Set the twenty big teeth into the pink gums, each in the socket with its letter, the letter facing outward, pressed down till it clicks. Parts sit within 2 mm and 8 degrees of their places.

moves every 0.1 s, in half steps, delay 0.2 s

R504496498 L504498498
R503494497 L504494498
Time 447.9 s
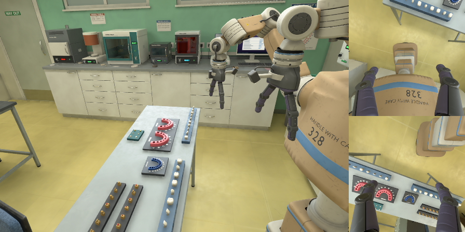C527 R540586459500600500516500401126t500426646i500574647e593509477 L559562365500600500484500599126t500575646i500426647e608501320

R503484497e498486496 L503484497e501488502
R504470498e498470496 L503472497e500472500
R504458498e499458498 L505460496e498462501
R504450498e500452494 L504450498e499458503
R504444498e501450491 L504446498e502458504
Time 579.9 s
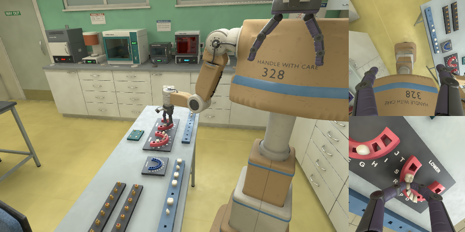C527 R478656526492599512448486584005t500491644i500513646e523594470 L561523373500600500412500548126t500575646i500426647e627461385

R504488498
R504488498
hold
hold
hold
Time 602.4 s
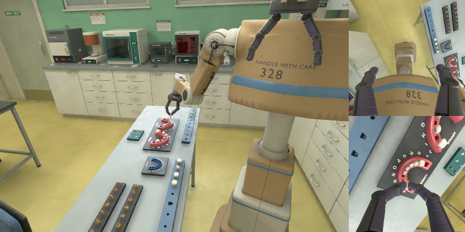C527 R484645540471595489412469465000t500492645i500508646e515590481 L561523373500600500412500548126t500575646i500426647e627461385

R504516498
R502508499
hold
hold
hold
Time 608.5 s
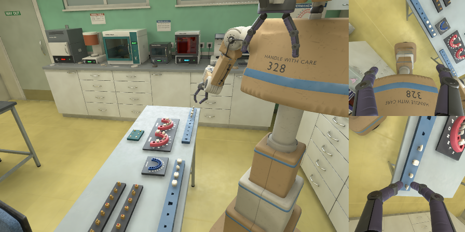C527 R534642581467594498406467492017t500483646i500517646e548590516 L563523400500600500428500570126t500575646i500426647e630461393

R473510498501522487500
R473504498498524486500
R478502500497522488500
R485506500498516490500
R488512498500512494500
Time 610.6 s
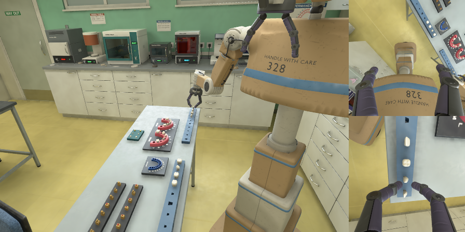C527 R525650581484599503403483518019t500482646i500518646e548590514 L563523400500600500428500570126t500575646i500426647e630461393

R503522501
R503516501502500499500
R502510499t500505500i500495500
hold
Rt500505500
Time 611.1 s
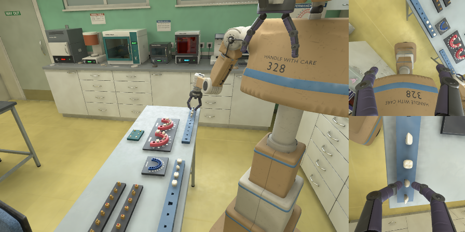C527 R525656581484599503403484518018t500482646i500518646e546590514 L563523400500600500428500570126t500575646i500426647e630461393

Rt500505500i500495500
Rt500505498i500493497
Rt500514493i500477489
Rt500523486i500465478
Rt500526485i500462475
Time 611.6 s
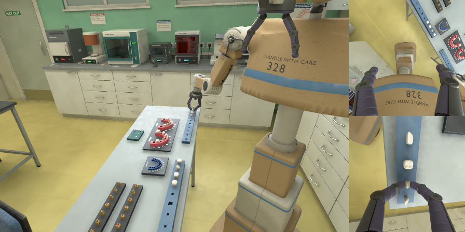C527 R525657581484599503403484518008t500488646i500513647e546590514 L563523400500600500428500570126t500575646i500426647e630461393

R504494498t500526485i500462475
R504482498
R502468499
R492456492500494500500
R481450482498488501500
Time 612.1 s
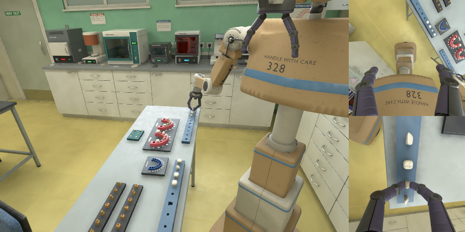C527 R525655581484599503403484518005t500490645i500512646e547590513 L563523400500600500428500570126t500575646i500426647e630461393

R464446465498478501500
R447444451500468500500
R430462436500458500500
R417484426498452501500
R414496425498450501500
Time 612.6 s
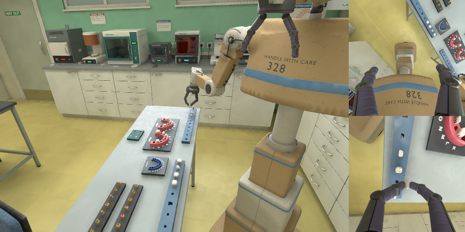C527 R515642572484599501401484499005t500490645i500512646e549592510 L563523400500600500428500570126t500575646i500426647e630461393

R417498426498450501500
R422498429499452503500
R430498436499458503500
R441500447499466503500
R454502458498472501500
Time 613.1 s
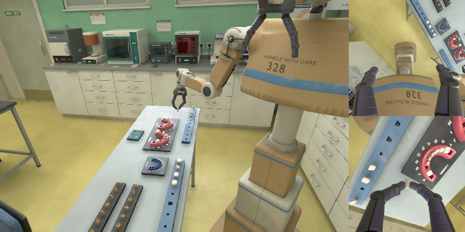C527 R492641552486599494411485456005t500490645i500512646e542592504 L563523400500600500428500570126t500575646i500426647e630461393

R469506472498480501500
R479510481499488503500
R488510488499492503500
R497506493
R501502497
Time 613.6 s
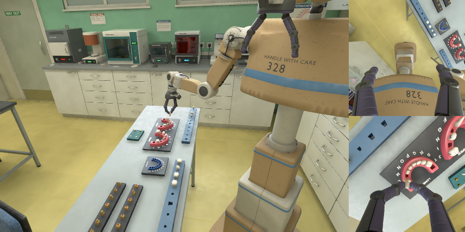C527 R482644544487599490422484440005t500490645i500512646e538590502 L563523400500600500428500570126t500575646i500426647e630461393

R502498499
hold
hold
hold
R504504500499504503500
R504512500496508506500
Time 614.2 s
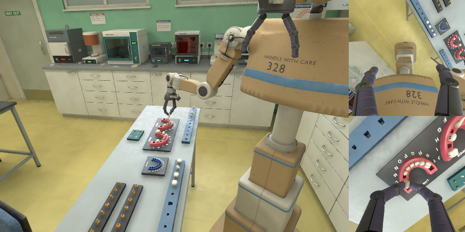C527 R481645543487599490423484439005t500490645i500512646e537590501 L563523400500600500428500570126t500575646i500426647e630461393

R506518498498508505500
R507518497
R506512498
R502504499
R501500502
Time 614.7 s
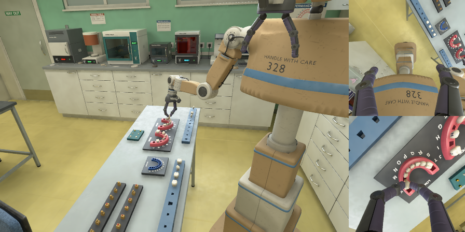C527 R482649543484598489420481443005t500490645i500512646e537591499 L563523400500600500428500570126t500575646i500426647e630461393

hold
hold
hold
R504496498
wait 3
R504498500498500501500
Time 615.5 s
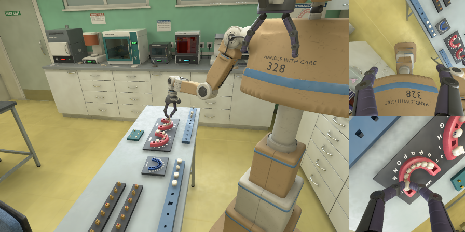C527 R482650543484598489420481443005t500490645i500512646e537591499 L563523400500600500428500570126t500575646i500426647e630461393

R504500500
R503504501
R501508502501502502500
R500514500
R504518498500500500500
R504522498
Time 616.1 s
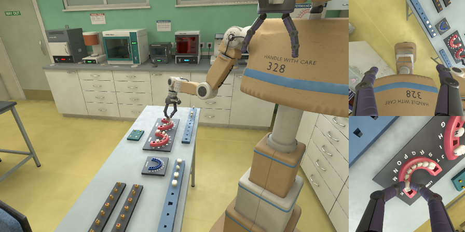C527 R482652543483598489420480443005t500490645i500512646e537590499 L563523400500600500428500570126t500575646i500426647e630461393

R504522500
R504518498t500524486i500461474
R504522498
R503522497i500461475
R503520497
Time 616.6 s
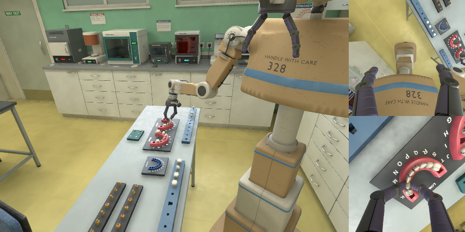C527 R482656543483598489420480443005t500491644i500513646e536590500 L564523399500600500428500570126t500575646i500426647e630461394

R503508497
R503498497
R504492498
R504488498
Rt500524486i500462476
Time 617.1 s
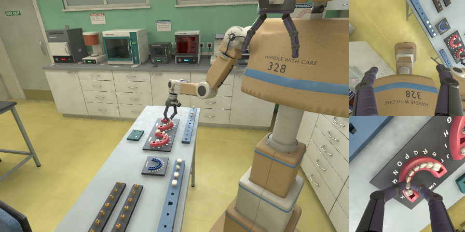C527 R481655543483598489420480443005t500491644i500513646e536590499 L563523400500600500428500570126t500575646i500426647e630461394

R506492498
hold
hold
hold
R502494499
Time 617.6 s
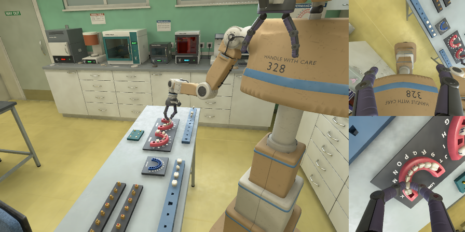C527 R482654543483598489420480443005t500491644i500513646e537590499 L563523400500600500428500570126t500575646i500426647e630461393

R504492498
R504494500
hold
hold
hold
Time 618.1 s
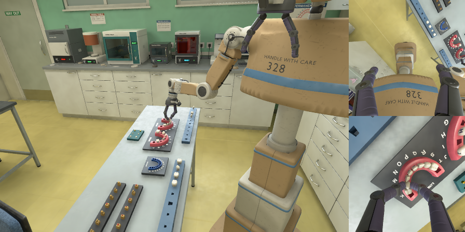C527 R482654543483598489420480443005t500491644i500513646e537590499 L563523400500600500428500570126t500575646i500426647e630461393

R502500499
R502504499t500519490i500470484
Rt500507497i500489496
Rt500499500i500501500
Rt500497500i500503500
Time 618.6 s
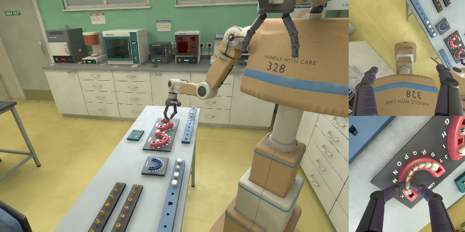C527 R482655543483598489420480443006t500491644i500513646e536590499 L563523400500600500428500570126t500575646i500426647e630461393

hold
hold
Rt500499500
R502496499504500494500
R502494499510500487500t500501501i500496500
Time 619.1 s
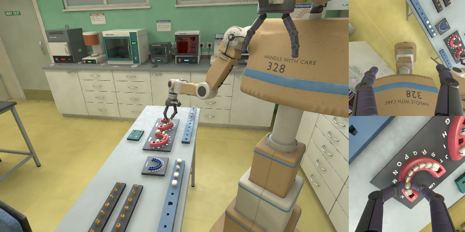C527 R482655543483598489420480443012t500487644i500516646e537590499 L563523400500600500428500570126t500575646i500426647e630461393

R502494499507500491500
Rt500502501i500496500
R502498499500500500500t500499501i500499500
Rt500509496i500485494
Rt500520490i500471484
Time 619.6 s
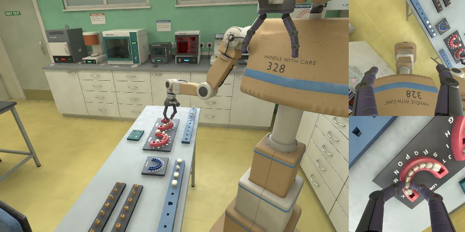C527 R482654543490599493419487442009t500488646i500514647e537590501 L563523400500600500428500570126t500575646i500426647e630461393

Rt500527484i500463476
Rt500525485
Rt500526485i500463476
Rt500525485
hold
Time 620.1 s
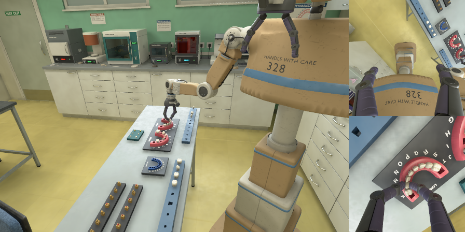C527 R481655543490599493419488442005t500490645i500511646e537590501 L563523400500600500428500570126t500575646i500426647e630461393

R504494500
R504490500
R503488501
R502494499
R502504499
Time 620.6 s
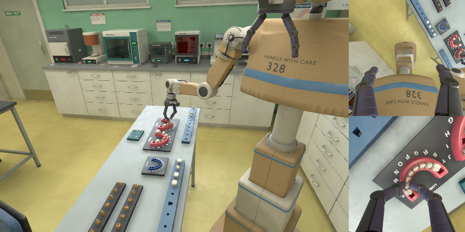C527 R482654543490599493419487442004t500490645i500511646e538590501 L563523400500600500428500570126t500575646i500426647e630461393

R504512498
R504516500
R504520498
R502524499
R502524499
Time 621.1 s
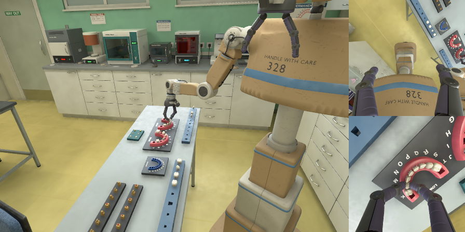C527 R482655543489599493419487442004t500490644i500512645e537590501 L563523400500600500428500570126t500575646i500426647e630461393

R502520499
R502508499
R503494501
R503490501
R504488498
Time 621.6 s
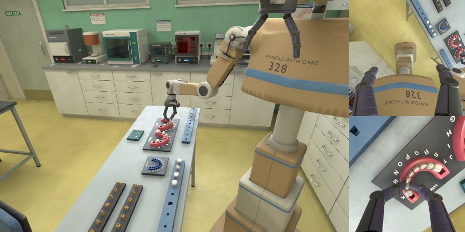C527 R482655543489599493419487442004t500491644i500512645e537590501 L563523400500600500428500570126t500575646i500426647e630461394

R504486498
hold
hold
Ri500467478
hold
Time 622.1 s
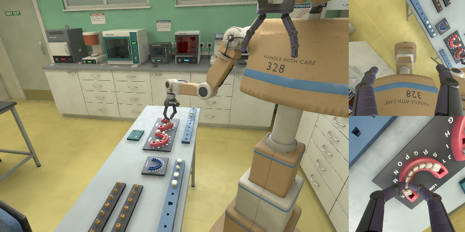C527 R481654543490599493419487442002t500490644i500509645e538591501 L563523400500600500428500570126t500575646i500426647e631461393

hold
R503494501t500513494i500481491
Rt500499500i500499500
R503484501t500498500i500502500
R505470502500502500500t500496500i500504500
R513458510499508498500t500494500i500507500
R525456522501514497500t500493501i500507501
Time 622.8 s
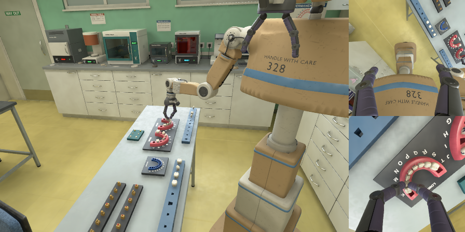C527 R482651543489599493419487443006t500488645i500511645e538591501 L563523400500600500428500570126t500575646i500426647e630461393

R546468542501526497500t500494501i500507501
R566486555500538496500t500496501
R587496568501550493500t500497501
R597498570501556493500
R601498564501556493500e538500534
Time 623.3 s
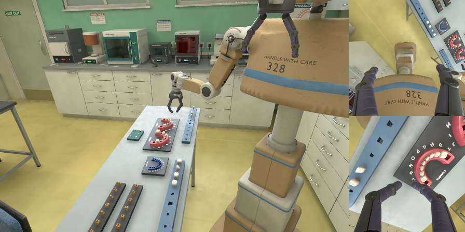C527 R495645555491600497406491468023t500480646i500519646e544592506 L563523400500600500428500570126t500575646i500426647e630461393

R591498551501548493500
R578502537501540493500
R563506526500532494500
R547512519500524496500
R533516512501516497500
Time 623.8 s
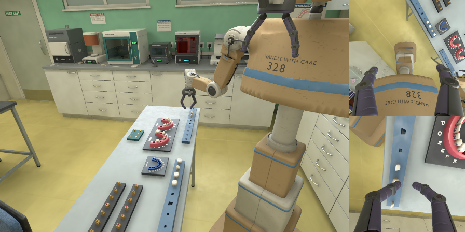C527 R517646568496600500401496509024t500479646i500520646e553592512 L563523400500600500428500570126t500575646i500426647e630461393

R521514504499510498500
R512510502
R507504501500502500500
hold
hold
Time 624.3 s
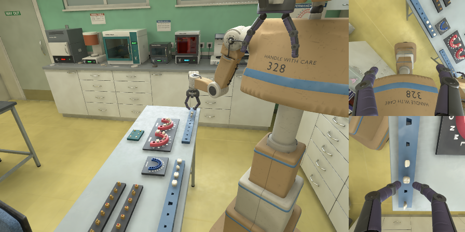C527 R522650570497600500402497518024t500479646i500520646e554592511 L563523400500600500428500570126t500575646i500426647e630461393

hold
R503508501502502499500
R505518502
R503524503
R503524501
R502516499
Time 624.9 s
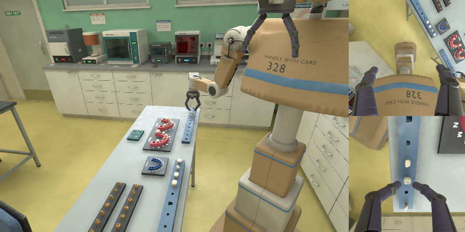C527 R522653570498600500402497519024t500479646i500520646e552592511 L563523400500600500428500570126t500575646i500426647e630461393

R502508499t500506500i500496500
hold
Rt500506500i500496500
Rt500506500i500495500
Rt500510496i500485495
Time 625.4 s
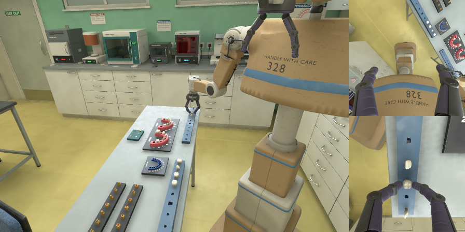C527 R522657570497600501402497519017t500484646i500517647e551592510 L563523400500600500428500570126t500575646i500426647e630461393

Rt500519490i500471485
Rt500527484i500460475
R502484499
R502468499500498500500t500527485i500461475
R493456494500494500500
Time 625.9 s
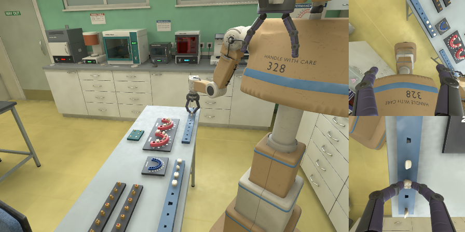C527 R522656570497600501402497519011t500487645i500515646e551592510 L563523400500600500428500570126t500575646i500426647e630461393

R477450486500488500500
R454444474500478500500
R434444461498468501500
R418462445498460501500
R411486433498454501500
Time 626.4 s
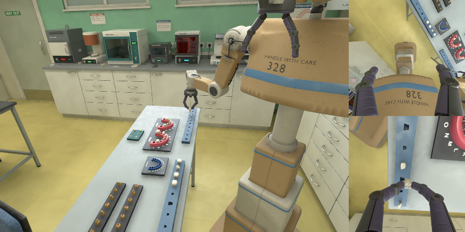C527 R515644566498600501400498506011t500487645i500516646e554592512 L563523400500600500428500570126t500575646i500426647e630461393

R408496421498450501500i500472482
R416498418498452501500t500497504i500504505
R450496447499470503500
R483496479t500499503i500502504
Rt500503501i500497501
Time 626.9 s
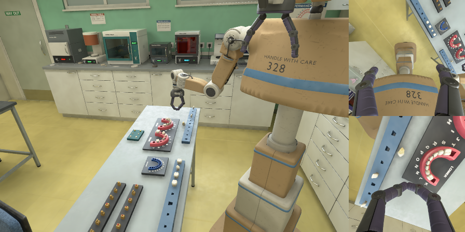C527 R492642547499600500406499466000t500493645i500507645e546592508 L563523400500600500428500570126t500575646i500426647e630461393

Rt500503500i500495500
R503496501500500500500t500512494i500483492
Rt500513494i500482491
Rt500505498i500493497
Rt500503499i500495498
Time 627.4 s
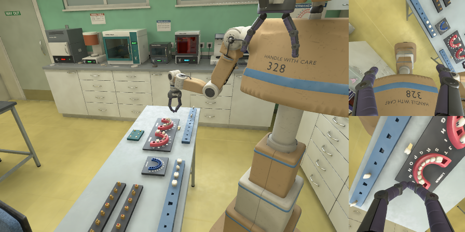C527 R491641546498600500407498464000t500495646i500506647e546592508 L563523400500600500428500570126t500575646i500426647e630461393

R505500496500494500500t500499499i500499499
R506504489500484500500t500487500i500511500
R509510479500468500500t500481500i500521500
R514516470500452500500t500478500i500522500
R518514460500436500500
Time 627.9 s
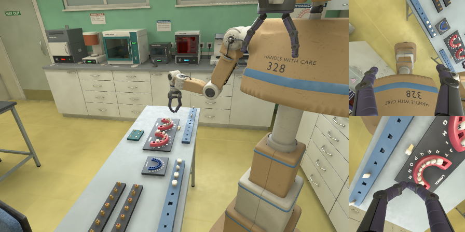C527 R491642545498600499410498457007t500487646i500511647e547593506 L563523400500600500428500570126t500575646i500426647e630461393

R520504450500426500500
R518498451502424499500t500499500i500502500
R518498455502430499500
R517504463500440500500
R514514470500452500500
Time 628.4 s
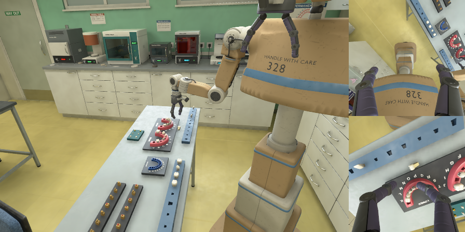C527 R495645533500600500453500412043t500470646i500530647e554596498 L563523400500600500428500570126t500575646i500426647e630461393

R510528478500466500500
R508538484500476500500
R506536489498486501500
R505526496500492500500
R504514498500496500500
